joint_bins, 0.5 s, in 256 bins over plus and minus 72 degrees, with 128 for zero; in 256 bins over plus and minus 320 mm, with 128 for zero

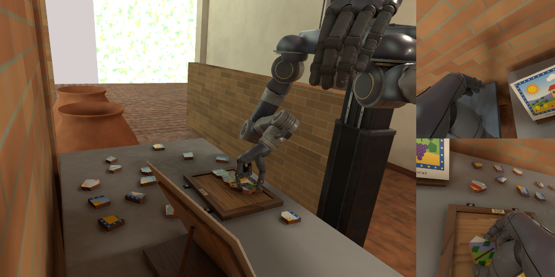R joints 48 21 -122 122 -21 -95 95, 309 16 53, 9 31 -95, 96 -26 0, 27, tips 14 17 124, 15 74 125, 7 45 63, -10 43 56, -22 42 51. L joints 81 103 -43 98 81 -109 44, 402 411 443, 0 0 -100, -87 -50 0, 96, tips 15 12 123, 21 -106 124, 4 -106 125, -13 -107 122, -28 -104 102. Torso joints 581. Base. Camera 696 745 475, -30 -90 -32, -95 30 6

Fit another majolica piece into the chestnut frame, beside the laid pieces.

128 129 127 127 128 128 130 33 128 128 128 128 128 128 128 128 128 128 128 128 128 128 128 128 128 128 128 128 128 128 255 128 128 128 128 128 128 128 128 128 128 128 128 128 128 128 128 128 128 128
